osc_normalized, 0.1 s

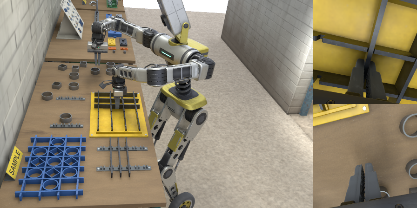R 325 -345 152, 0 0 -100, 87 -49 0, 4. L 365 -58 26, 0 -1 -100, -49 -87 1, 6. Base. Camera 1223 1248 975, -56 -65 -51, -79 61 10

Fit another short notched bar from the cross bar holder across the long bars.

[0.000, 0.000, 0.000, 0.000, 0.000, 0.000, 0.88, 0.000, 0.000, -0.006, 0.000, 0.000, 0.000, 1.00, 0.000, 0.000, 0.000]
